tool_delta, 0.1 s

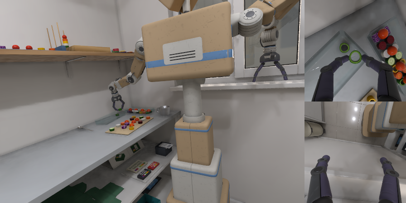R 661 119 932, 0 100 0, -88 0 48, 126, tips 0 -74 146, 0 74 147. L -344 306 1479, 4 93 37, 89 -20 40, 29, tips 0 24 146, 0 -22 146. Base. Camera 381, -2 18 98, 99 12 0

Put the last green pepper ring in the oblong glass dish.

R500500500 L499499502501500500485t500497499i500505499 B500500500
